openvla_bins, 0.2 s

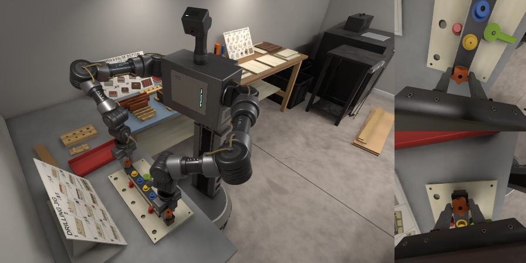R -356 158 1142, -4 77 63, 64 -47 61, 39. L -121 336 936, -4 77 64, 71 -43 56, 39. Base. Camera 948, 4 -77 -63

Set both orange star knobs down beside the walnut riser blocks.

128 128 128 131 71 81 0 128 128 128 131 64 76 67 128 128 128
